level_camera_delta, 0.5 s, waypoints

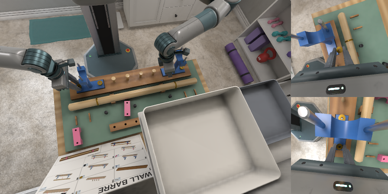R -289 703 274, 17 98 4, 20 1 -98, 27. L 217 670 367, 34 94 4, 11 0 -99, 26. Base. Camera 772, 11 95 30, 99 -11 0

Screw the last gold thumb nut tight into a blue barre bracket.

R501500500501505500498 L484516540500483500475 B500500500
